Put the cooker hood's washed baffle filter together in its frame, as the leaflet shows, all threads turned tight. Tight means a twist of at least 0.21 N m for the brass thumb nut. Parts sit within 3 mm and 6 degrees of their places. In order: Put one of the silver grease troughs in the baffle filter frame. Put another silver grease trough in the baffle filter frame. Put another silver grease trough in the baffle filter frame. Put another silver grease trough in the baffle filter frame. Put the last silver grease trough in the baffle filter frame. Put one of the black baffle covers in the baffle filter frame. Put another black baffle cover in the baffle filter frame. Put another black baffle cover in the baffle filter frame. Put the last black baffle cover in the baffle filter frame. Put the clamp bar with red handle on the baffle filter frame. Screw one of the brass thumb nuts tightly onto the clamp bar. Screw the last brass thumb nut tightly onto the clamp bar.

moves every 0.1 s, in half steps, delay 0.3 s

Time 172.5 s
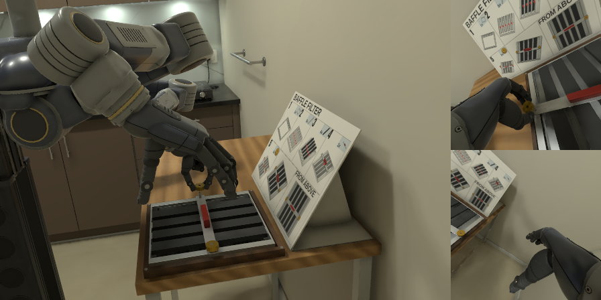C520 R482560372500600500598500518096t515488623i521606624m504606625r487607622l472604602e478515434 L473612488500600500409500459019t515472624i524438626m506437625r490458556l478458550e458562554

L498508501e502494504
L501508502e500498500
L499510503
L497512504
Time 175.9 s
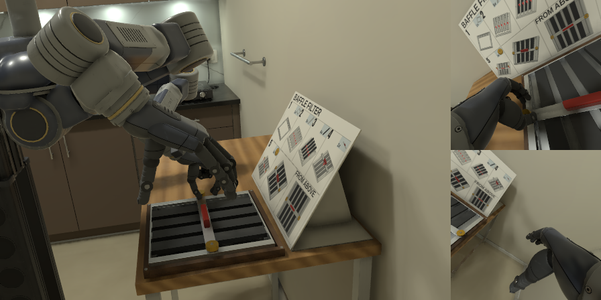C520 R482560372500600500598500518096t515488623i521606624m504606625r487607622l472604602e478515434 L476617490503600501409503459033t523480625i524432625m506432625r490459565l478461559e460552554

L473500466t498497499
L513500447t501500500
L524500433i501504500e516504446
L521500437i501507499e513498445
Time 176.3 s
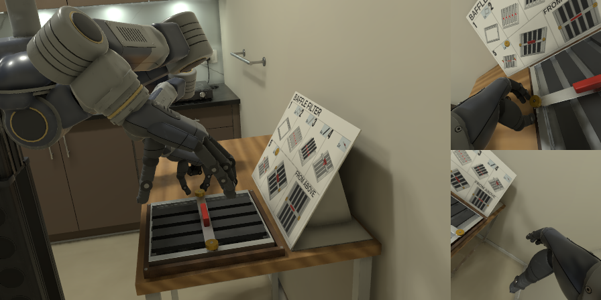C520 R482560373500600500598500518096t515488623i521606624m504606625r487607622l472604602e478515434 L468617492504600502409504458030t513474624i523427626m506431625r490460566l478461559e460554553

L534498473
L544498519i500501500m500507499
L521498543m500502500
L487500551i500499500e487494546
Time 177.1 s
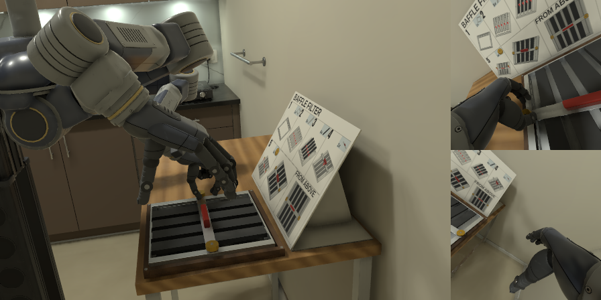C520 R482560372500600500598500518096t515488623i521606624m504606625r487607622l472604602e478515434 L476617489503600501409503459031t522478625i524432625m506432625r490460566l478461559e460552554

L473500466t499498500e514514456
L513500447t501500500e516506450
L524500433i500504500e515506444
L521500437i500507499e513504447
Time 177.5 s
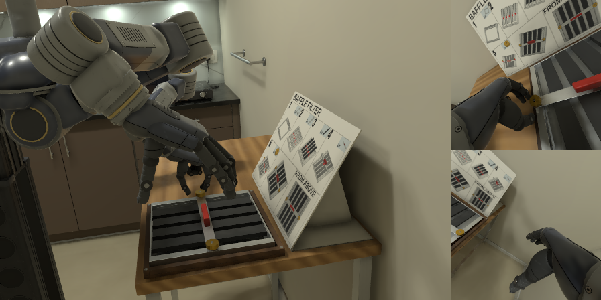C520 R482560373500600500598500518096t515488623i521606624m504606625r487607622l472604602e478515434 L468617493504600502409504458030t513474624i524428626m506431625r490460566l478461559e460554553

L534498473e504494489
L547498520i500501500m500507498e493488532
L522498545m500502499e488492548
L486500549i500499500m500501500e487496546
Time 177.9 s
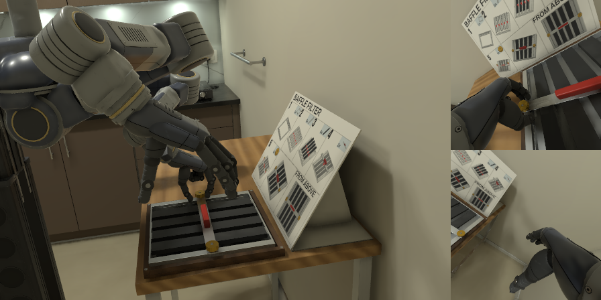C520 R482560372500600500598500518096t515488623i521606624m504606625r487607622l472604602e478515434 L473618481503600502409504458030t515475624i524432625m506428626r490460566l478461559e462554544

L476500551m500500501e485494547
L474500552t494500500e483494548
L457500531e493502517
L446500499t492491499e506512480
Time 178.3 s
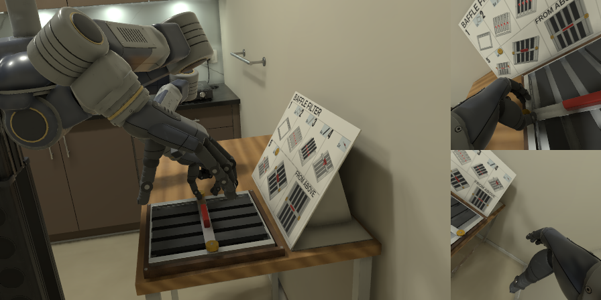C520 R482560372500600500598500518096t515488623i521606624m504606625r487607622l472604602e478515434 L476617489503600501409503459030t522477625i524432625m506432625r490460566l478461559e460552554

L473500466t498497500
L513500447t500499500
L524498433t502501500i501504500
L520500435i501507500e514500447
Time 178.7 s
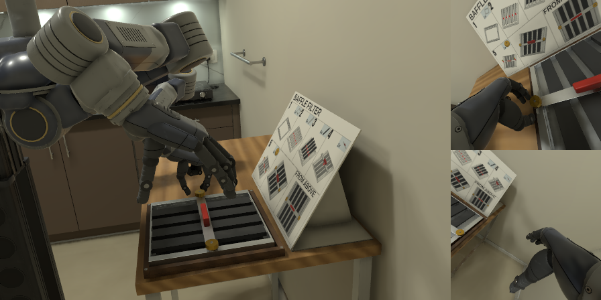C520 R482560373500600500598500518096t515488623i521606624m504606625r487607622l472604602e478515434 L468617493504600502409504458030t513475624i523429625m506432626r490460566l478461559e460554553

L534500473i500505500e505490487
L546498518i500501500m500507498e494486534
L522498545i500499500e488488550
L487498551m500500499
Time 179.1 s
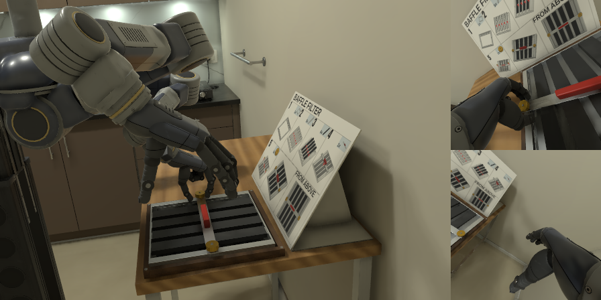C520 R482560372500600500598500518096t515488623i521606624m504606625r487607622l472604602e478515434 L473618481503600502409504458030t515475624i524432626m506428626r490460566l478461559e462554544

L476500551m500499500
L474500552t494499500
L457500531t491494499e493502517
L445500497t493491498e507510477
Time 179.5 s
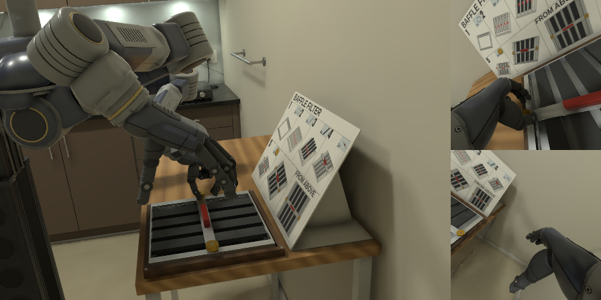C520 R482560372500600500598500518096t515488623i521606624m504606625r487607622l472604602e478515434 L476617489503600501409503459031t522478625i524431626m506432625r490460566l478461559e460553554

L472500465t499497500e515512453
L513500447t501500500e516506450
L524500433e515506444
L516500432i500507499e513506445
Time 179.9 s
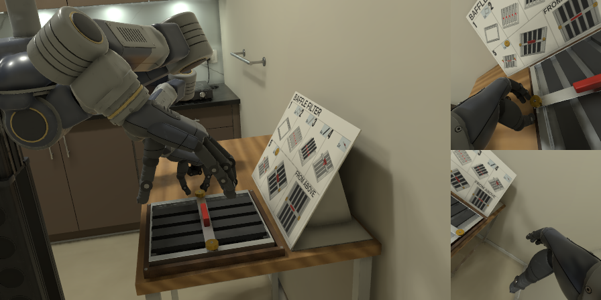C520 R482560373500600500598500518096t515488623i521606624m504606625r487607622l472604602e478515434 L468617493503600502409504458030t513474624i524428626m506431625r490460566l478461559e460554553

L504500454i500505499m501505499
L499500483i500501499m500509498
Li500499500
Lm500501500
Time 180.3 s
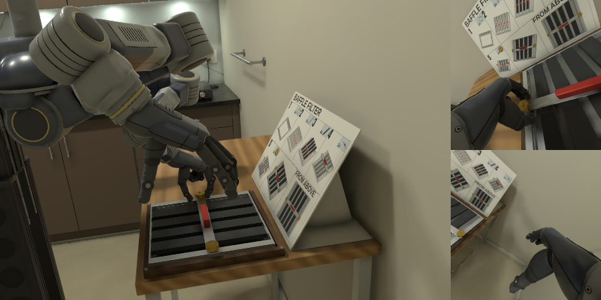C520 R482560372500600500598500518096t515488623i521606624m504606625r487607622l472604602e478515434 L472617480503600502409504458031t515475624i524431626m506427626r490460566l478461559e463555542

L499498503m500499500
hold
L511498508m500498500
L537500527
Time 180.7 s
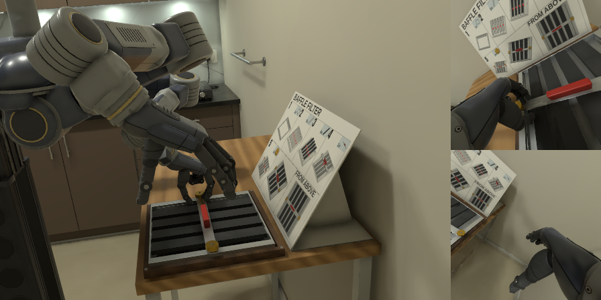C520 R482560372500600500598500518096t515488623i521606624m504606625r487607622l472604602e478515434 L472617480503600502409504458028t515475624i524431625m506432625r490460566l478461559e463556542

L539500544
L505498548e488488550
L478498546e488488545
L475500554m500501500e484490550
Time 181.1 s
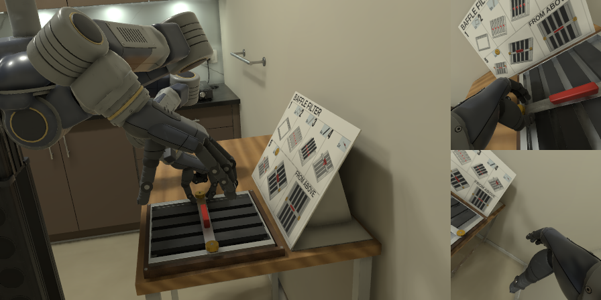C520 R482560372500600500598500518096t515488623i521606624m504606625r487607622l472604602e478515434 L478618483503600502409504458029t515475624i524431625m506431625r490460566l478461559e461554549

L467500547t491498500
L448500521t490492499e498506501
L451500486t493492499e516490464
L491500458t499498500e522480445
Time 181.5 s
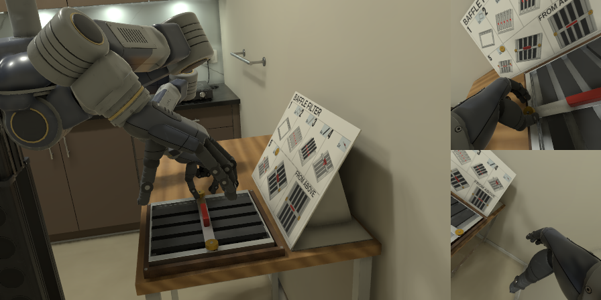C520 R481560371500600500598500518096t515488623i521606624m504606625r487607622l472604602e478515434 L474617492503600501409503458037t523483625i524431625m506431625r490460566l478461559e459553557

L521500441t501500500e519488442
L524498429i501504499
L524498449
L540498490
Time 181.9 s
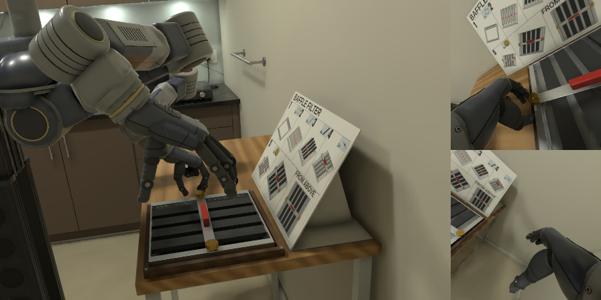C520 R482560373500600500598500518096t515488623i521606624m504606625r487607622l472604602e478515435 L469618490504600502410504457030t513474624i522427626m506432625r490460566l478461559e462551548

L539498530i500500501m500504499
L505498548m500501500e488486545
L479500550i500499500
L476500556
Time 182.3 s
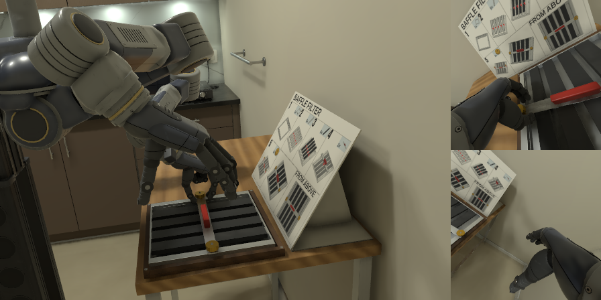C520 R482561371500600500598500518096t515488623i521606624m504606625r487607622l472604602e478515434 L477617483503600502409504458028t515475624i524432625m506431625r490460566l478461559e462551547

L466500545t491501500m500499500
L442502523t486500500
L447500496t485496500e509508473
L489500463t495498499
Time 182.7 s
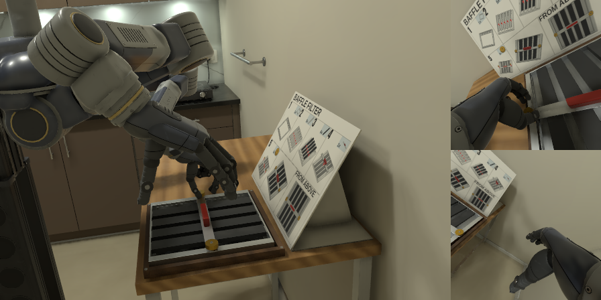C520 R482561371500600500598500518096t515488623i521606624m504606625r487607622l472604602e478515434 L475617491504600500409503458030t533477624i524431625m506432625r490460566l478461559e460550556

L521500441t498499500
L523500427t500499500i501506500
L514500447i500508499
L512498492i500504500m501507499e501490502
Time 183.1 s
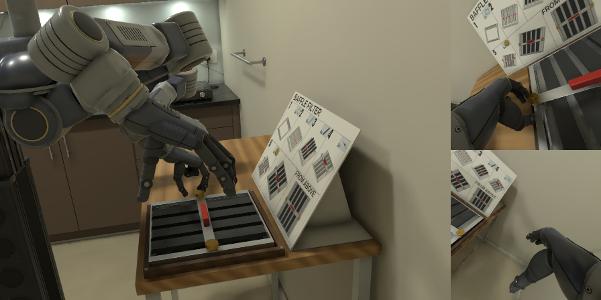C520 R482560373500600500598500518096t515488623i521606624m504606625r487607622l472604602e478515435 L469617490504600502410504457032t514476624i523426626m506431625r490460566l478461559e462552548

L508498530i499500500m500507499
L497498539i500498500m500504499
L490500529
hold
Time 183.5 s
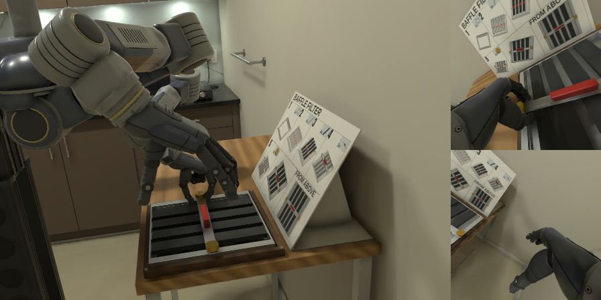C520 R482561371500600500598500518096t515488623i521606624m504606625r487607622l472604602e478515434 L474617483503600502409504458028t515475624i524433625m507430626r490460566l478461559e462551546

Lm500499500
Lm500498501
hold
hold
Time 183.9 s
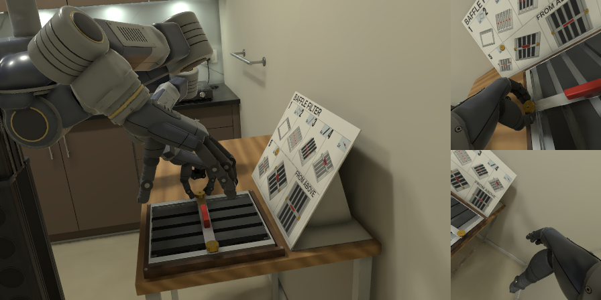C520 R482560372500600500598500518096t515488623i521606624m504606625r487607622l472604602e478515434 L473618488503600501409504458028t515475624i524431625m506433625r490460566l478461559e461551550

L498498501501500497500t500496500i500503500m500504500
L497498499504500494500t500495500i500504500m500506500
L497498499502500495500t500495500i500504500
Lt501500500i500505500m500501499
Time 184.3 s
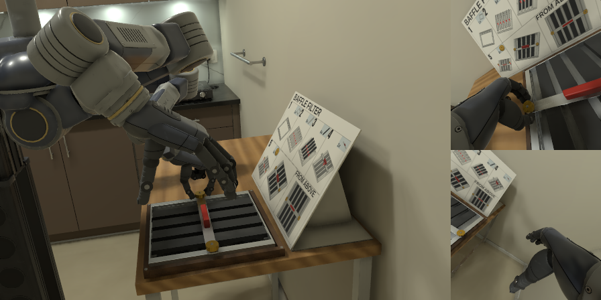C520 R482560372500600500598500518096t515488623i521606624m504606625r487607622l472604602e478515434 L473617488503600502409504458029t515475624i524431625m506431626r490460566l478461559e462551549

Li500505500
L498500501500502500500t500497499i500501500m500503499
L496500502500508500500t501485496i499504498m500509497r500500499l501500499
L496500502500518500500t502474491i498510496m499513495r500500497l501500497
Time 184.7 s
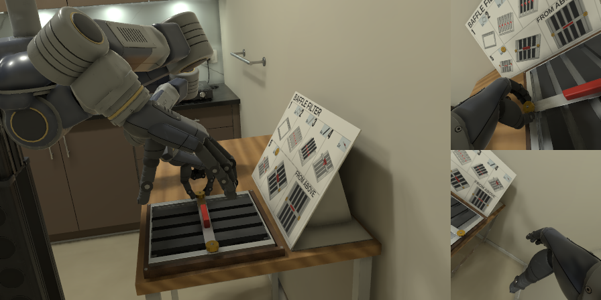C520 R482560372500600500598500518096t515488623i521606624m504606625r487607622l472604602e478515434 L473617488506600503409507458023t515474625i524436626m506434625r490460566l478461559e462551548

L496500502500538500500t503470489i498513495m499515494e491472537
L496498502500558500500t502471489m499515494r500500497
L497498504499568498500t500474490i498512496m500514494r500500497l501500498e473454568
L499498503499564498500t497473490i498513496m500514494l501500498
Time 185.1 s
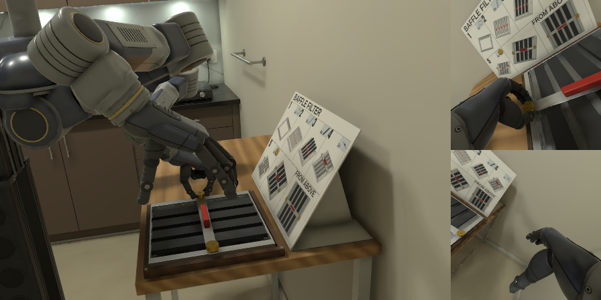C520 R482560372500600500598500518096t515488623i521606624m504606625r487607622l472604602e478515434 L473618487506600502404507473019t517470624i524436625m506436625r490460563l479461557e461548552

L498498501500540500500t495470488i498514495m500515494r500500497l500500498
Lt494469487i498515495m500514494l500500498
Li498516494m500513494r500499497l500500498
Lt493470487l500499498
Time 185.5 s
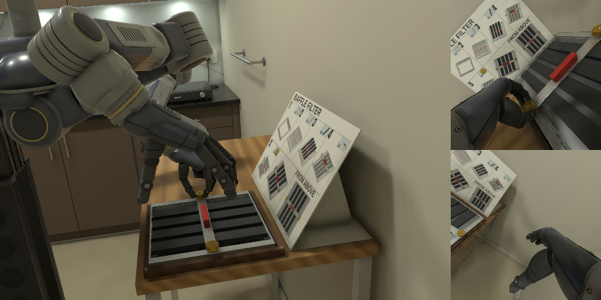C520 R482560372500600500598500518096t515488623i521606624m504606625r487607622l472604602e478515434 L473617488507600499402507516018t521470624i524436625m505438625r490460560l479460555e456540565

L497498499499504498500
L497498499499524498500t492470487r500499498l500499499
L498498501500544500500e472466540
L496498502500554500500
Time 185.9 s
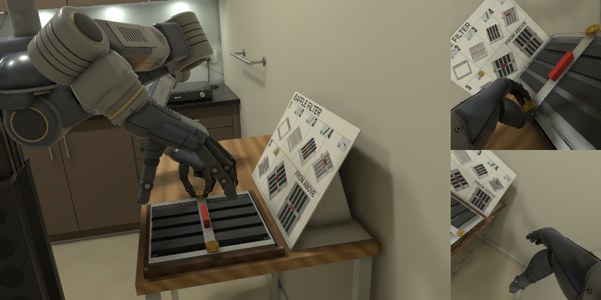C520 R482560372500600500598500518096t515488623i521606624m504606625r487607622l472604602e478515434 L473617488507600499402507517017t521470624i524436625m505438625r490459558l479460552e455540565

L498498501498552501500t491470487r499499499l500499499e468454535
L498498501498532501500
hold
hold
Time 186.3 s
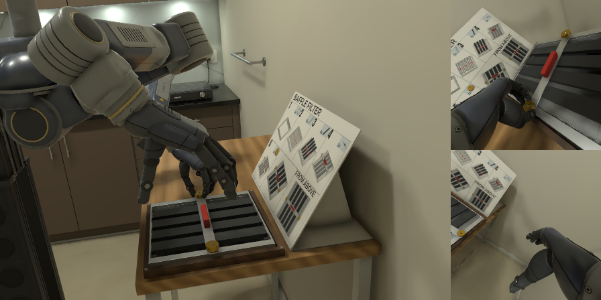C520 R482560372500600500598500518096t515488623i521606624m504606625r487607622l472604602e478515434 L473618488506600497414507551017t520469624i524435625m505438625r490458556l478459552e449532573

Lt489471487m501512495r500499500
L496498497499506498500
L496498497500526500500
L497498499500542500500
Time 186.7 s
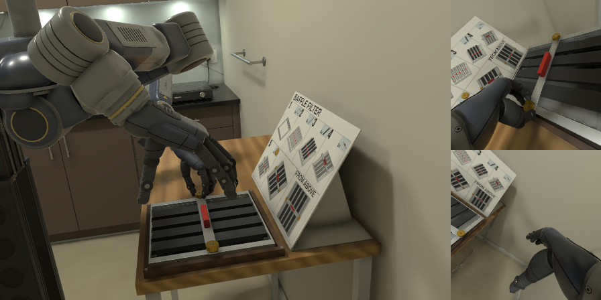C520 R482560372500600500598500518096t515488623i521606624m504606625r487607622l472604602e478515434 L473618488506600496416507554018t520469624i524435625m505438625r490458556l478458551e448531574

L497498499500532500500t489470487
L496498497500514500500
Lt505480492i497519493
Lt513491498i497516495m499512494
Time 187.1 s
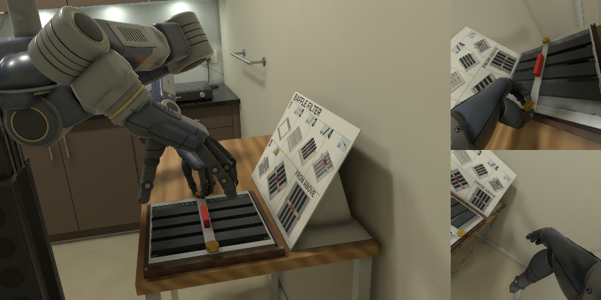C520 R482560372500600500598500518096t515488623i521606624m504606625r487607622l472604602e478515434 L474618489505600496428507569010t505463621i524435625m506440625r490457556l478458551e446525575

Lt510492498
Lt508500502i499508498m499506497r500501502l500501501
L486498502498494501500t504517506i500497500m500494500r500501504l501502505
L486498502498466501500t507530508i501490500m500487500r500503507e509532500
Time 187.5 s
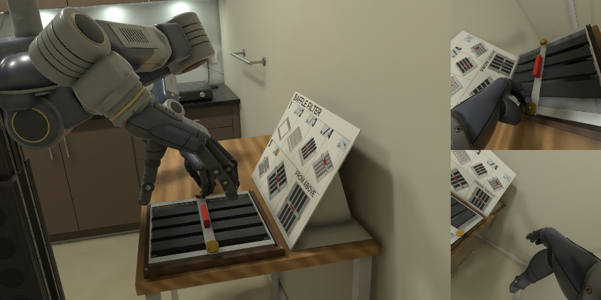C520 R482560372500600500598500518096t515488623i521606624m504606625r487607622l472604602e478515434 L474617488506600496430507571000t505447616i523439625m507443624r490457556l478458551e447524574

L487498500499436503500t508533508i500489500m500487500r500502508l501502507e525558488
L486502498499422503500t511534507m500491501r500501505e540574468
L490506498501420502500t510529505i500497500r500500502l500501502e549570441
L499504498502418499500t509515502r500500501l500500501e551564425
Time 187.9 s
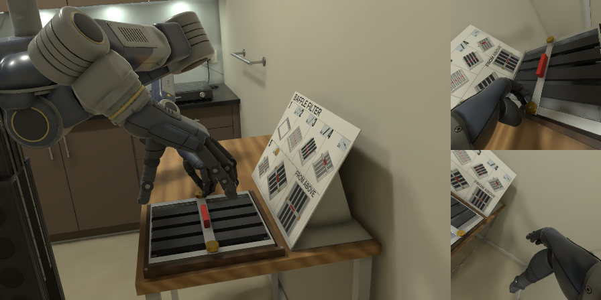C520 R482560372500600500598500518096t515488623i521606624m504606625r487607622l472604602e478515434 L474616488507600496415508552014t505461619i524431625m507432624r490460563l479461556e449530574

L500502500500418500500t502498500r500500501
L498500501502418499500t500492500e535554417
L496498502502422499500t498492500
L496498502502452499500t499495500
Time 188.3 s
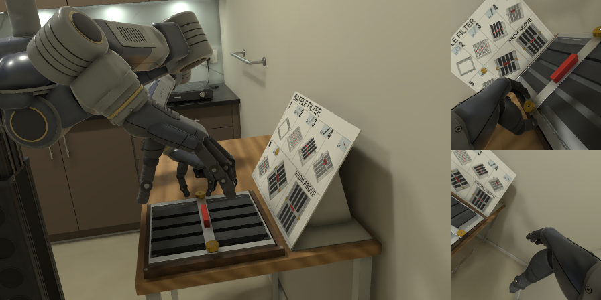C520 R482560372500600500598500518096t515488623i521606624m504606625r487607622l472604602e478515434 L473617488506600500400506494044t517487624i524428625m507428625r490460565l478461559e458545560

L496500502502482499500
hold
L499500503
L499500503
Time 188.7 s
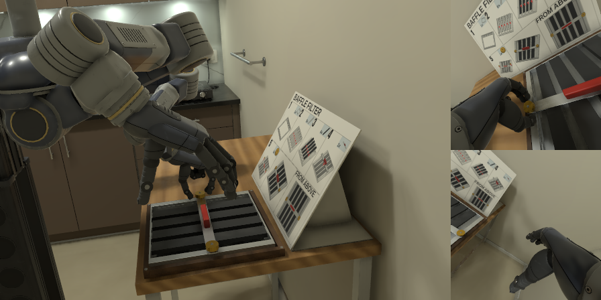C520 R482560372500600500598500518096t515488623i521606624m504606625r487607622l472604602e478515434 L473617488506600503409507459035t515479624i524428625m507428625r490460566l478461560e462552549

hold
Lt500497500i500503500m500504500
Lt500496500i500504500m500505500
L499500503t500496500m500505500
Lt500496500i500504500m500505500
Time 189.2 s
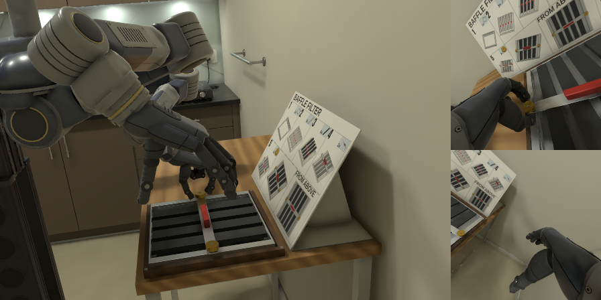C520 R482560372500600500598500518096t515488623i521606624m504606625r487607622l472604602e478515434 L473617488506600503409507458034t515478624i524428625m507429625r490460566l478461560e462552549

Lt500496500i500504500m500505500
L498500501t499501500m500505500
L498500501500502500500i500504501m500501500
L496500502500508500500
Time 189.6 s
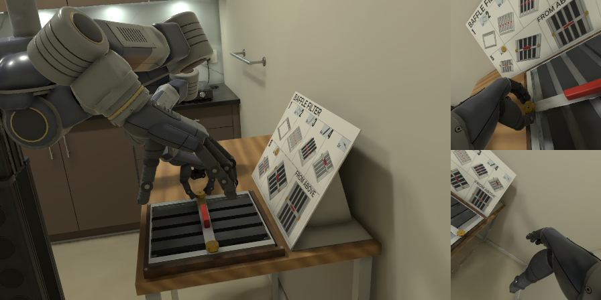C520 R482560372500600500598500518096t515488623i521606624m504606625r487607622l472604602e478515434 L473617488506600503409507458025t516474624i524433625m507435625r490460566l478461560e462552549

L496500502500518500500i500505500e497484517
L496500502500540500500t501493499i499504499m499504499
L496500502500558500500t502481495i498509497m499510496r500500498l501499498e483458557
L496498502500566500500t503470489i498514494m499515493r500500497
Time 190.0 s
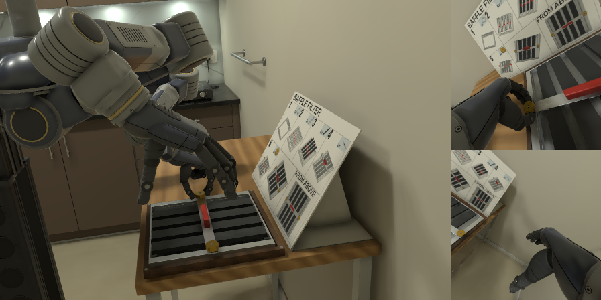C520 R482560372500600500598500518096t515488623i521606624m504606625r487607622l472604602e478515434 L473617488506600503408507462024t515475624i524436626m507436626r490460566l478461560e461550550

L497498504500564500500t502469488i498517493m499515493l501500497
L496498502497540499500t500469488i498518493r500500497l501500497
L496496500497514499500t497470488r500500497e490488516
Lt495471488l500500498
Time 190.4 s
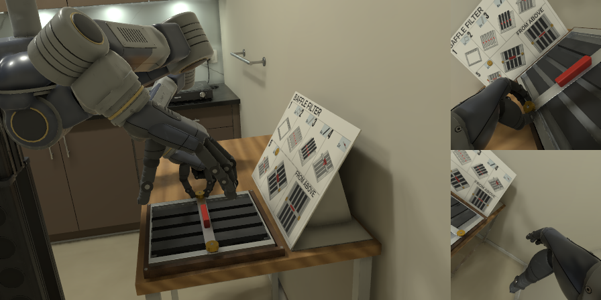C520 R482560372500600500598500518096t515488623i521606624m504606625r487607622l472604602e478515434 L473618488507600501400507505018t519472624i524437625m506439624r490460564l479460558e456542564

Lr500500497l500500498
L497496499500504500500
L496498500500524500500t494471488r500499497l500499498
L495498498500542500500e476470534
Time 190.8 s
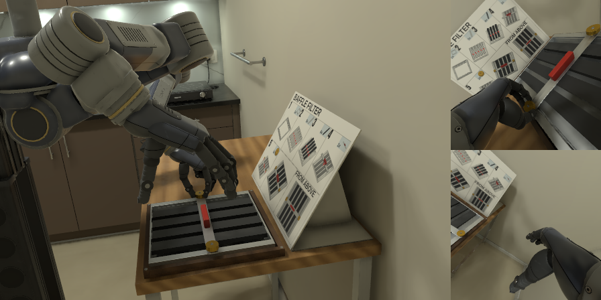C520 R482560372500600500598500518096t515488623i521606624m504606625r487607622l472604602e478515434 L473618488507600499402507516017t520471624i525436625m504440624r490460561l479461555e455541566

L495496498500532500500t492471488r500499498l500499498
hold
Lt490473489i496519493m502513494r500499499l500499499
hold
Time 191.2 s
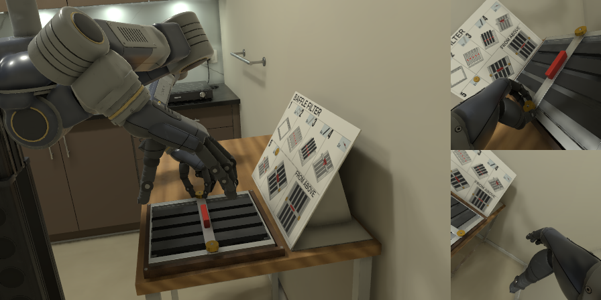C520 R482560372500600500598500518096t515488623i521606624m504606625r487607622l472604602e478515434 L473618488507600498406507534016t522470623i525436626m504440624r490459558l479460553e452536570

L496496500499506498500t489473489l500499499
L496498500499524498500t488472488r499499499
L497498499500542500500e477460526
L495496498498532501500
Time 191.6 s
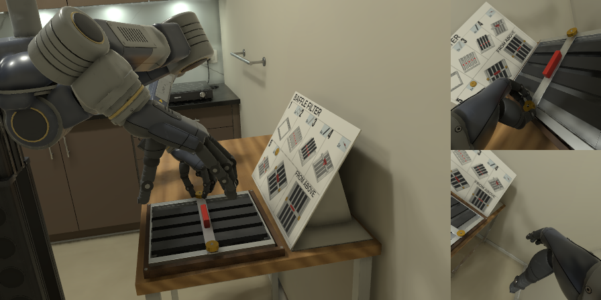C520 R482560372500600500598500518096t515488623i521606624m504606625r487607622l472604602e478515434 L473618488507600498407507536016t522470624i525436626m505440625r490458557l478459551e451536571

L491496495498514501500t504476491i495524491m500512495
Lt514485495i495520493m499511494r500499500
Lm499512495
Lt512487496i495517494
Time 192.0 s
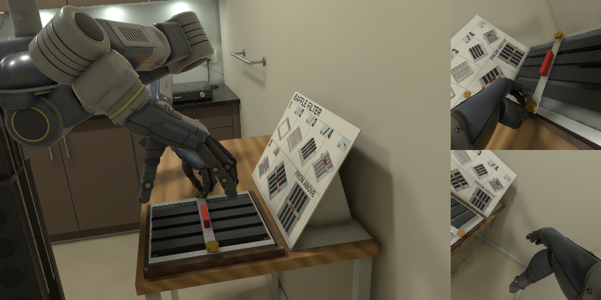C520 R482560372500600500598500518096t515488623i521606624m504606625r487607622l472604602e478515434 L474618489507600497416508554000t504453617i525437626m506445623r490458556l478458551e448531575

Lt510501502i498509497m501502498r500501502l500501501
L486502498t508522507i500491500m501484501r501504504l501502505
Lt505535508i500480500m501473501r500502508l500501506
Lt506539507i501480499m501474501r500501507l501502507
